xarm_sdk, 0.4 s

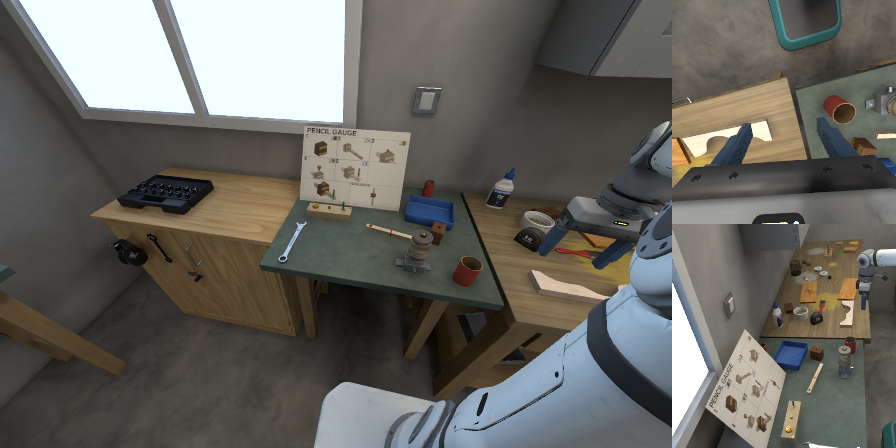R 402 -249 208, 0 0 -100, 17 98 0, 83. Camera 6 166 559, 74 15 -65, 20 -98 0
arm.set_servo_cartesian([401.5, -248.5, 208.4, -179.9, -0.1, 170.0])
arm.set_gripper_position(642)

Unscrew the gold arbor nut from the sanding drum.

arm.set_servo_cartesian([433.6, -153.9, 209.1, -180.0, -0.3, 131.1])
arm.set_gripper_position(426)
